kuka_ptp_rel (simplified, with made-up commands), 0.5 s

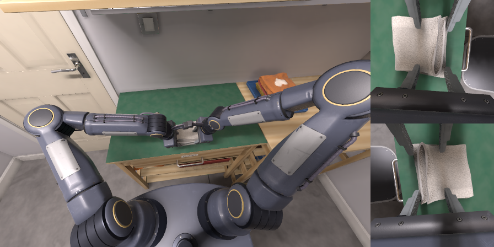R joints 10 24 23 129 -43 21 -45, 390 -103 843, 24 29 -93, 97 0 25, 50. L joints 23 62 70 123 -90 63 4, 386 -8 843, 24 -29 -93, -97 0 -25, 50. Torso joints 447. Base. Head -7 54. Camera 45 -9 1451, 58 -7 -81, -12 -99 0

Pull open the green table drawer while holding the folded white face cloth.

R: PTP_REL {A1 8.28, A2 2.45, A3 9.45, A4 -5.27, A5 10.97, A6 14.07, A7 -8.25}
R: GRIP(54.0)
L: PTP_REL {A1 1.03, A2 1.79, A3 1.33, A4 -3.97, A5 10.39, A6 2.25, A7 -6.06}
L: GRIP(55.1)
